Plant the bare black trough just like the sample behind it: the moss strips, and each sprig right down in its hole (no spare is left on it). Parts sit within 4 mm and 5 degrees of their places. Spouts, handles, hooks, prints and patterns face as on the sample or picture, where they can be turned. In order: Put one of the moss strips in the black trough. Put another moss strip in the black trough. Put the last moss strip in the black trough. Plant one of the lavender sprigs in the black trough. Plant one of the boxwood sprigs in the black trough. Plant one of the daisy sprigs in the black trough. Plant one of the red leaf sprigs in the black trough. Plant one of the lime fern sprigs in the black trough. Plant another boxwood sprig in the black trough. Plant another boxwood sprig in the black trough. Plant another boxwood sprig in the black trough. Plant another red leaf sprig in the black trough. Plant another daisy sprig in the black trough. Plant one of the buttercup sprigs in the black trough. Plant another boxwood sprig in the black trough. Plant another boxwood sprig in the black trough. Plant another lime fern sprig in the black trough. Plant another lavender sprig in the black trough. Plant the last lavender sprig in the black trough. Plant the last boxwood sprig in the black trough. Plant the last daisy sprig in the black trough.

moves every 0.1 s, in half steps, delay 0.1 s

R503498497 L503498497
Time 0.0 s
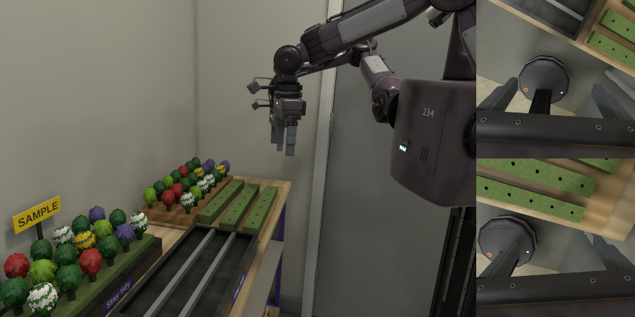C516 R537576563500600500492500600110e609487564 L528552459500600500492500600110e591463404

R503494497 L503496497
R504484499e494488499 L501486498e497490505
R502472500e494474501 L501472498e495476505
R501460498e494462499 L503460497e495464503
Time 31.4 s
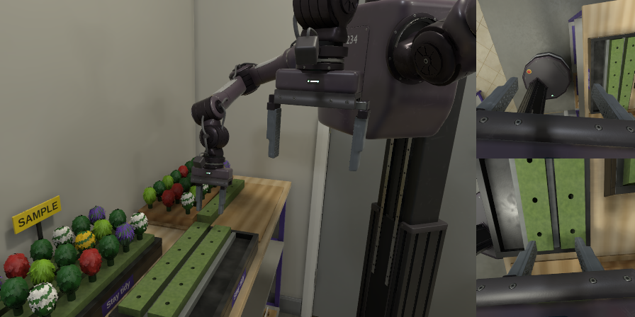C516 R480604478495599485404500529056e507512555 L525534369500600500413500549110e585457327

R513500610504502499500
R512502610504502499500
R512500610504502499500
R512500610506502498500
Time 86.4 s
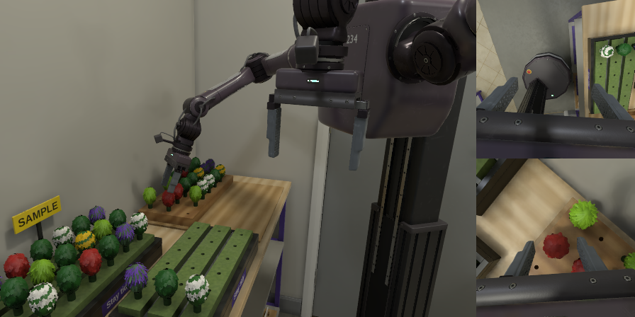C516 R439606519466592481452500588062e519504566 L525534369500600500413500549110e585457327

R503544501
R504534499
R502518499
hold
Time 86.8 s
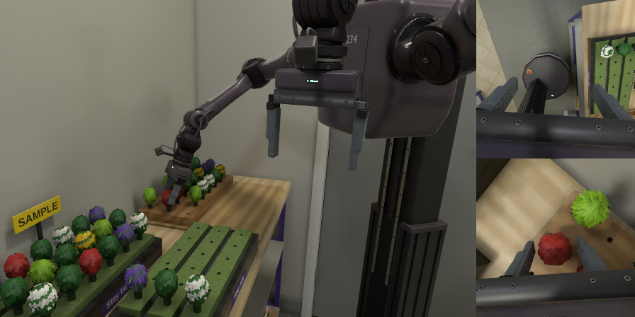C516 R439616519466592481452500588062e517508564 L525534369500600500413500549110e585457327

hold
hold
R502498499500500500472
hold
hold
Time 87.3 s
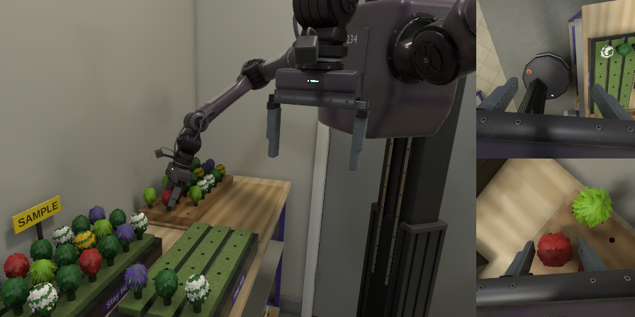C516 R439617519466592481452500588062e516509563 L525534369500600500413500549110e585457327

hold
hold
hold
R504482499500500500492
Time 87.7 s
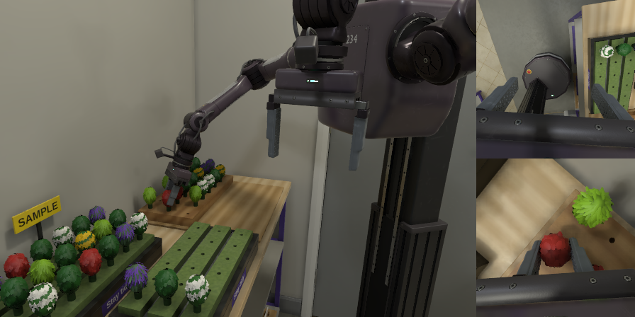C516 R439617519466592481452500588039e516509563 L525534369500600500413500549110e585457327

R502456499
R502430495
R505414483e508468512
R507418461e499474504
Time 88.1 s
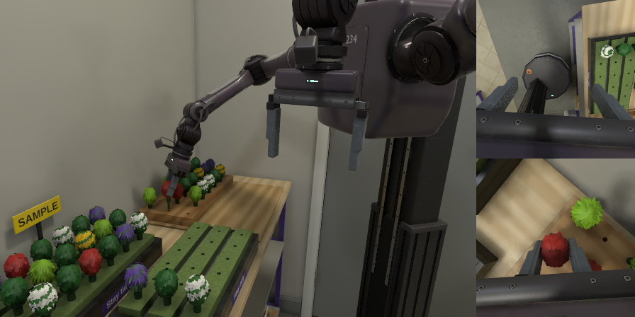C516 R440606518466592481452500588036e518505566 L525534369500600500413500549110e585457327

R508436432500500500507
R511460411
R511476400
R513488400
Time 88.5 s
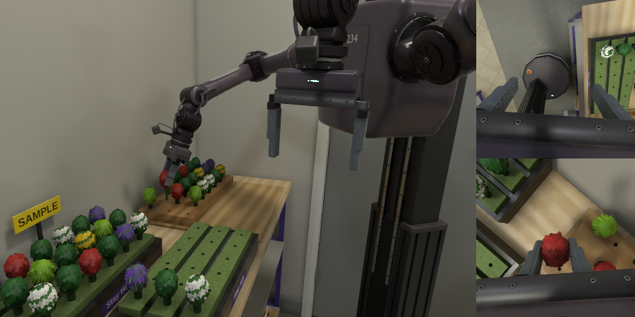C516 R441594506466592481452500588036e517502565 L525534369500600500413500549110e585457327

R513494400
R513496400e448522448
R514498397e446520443
R514500397
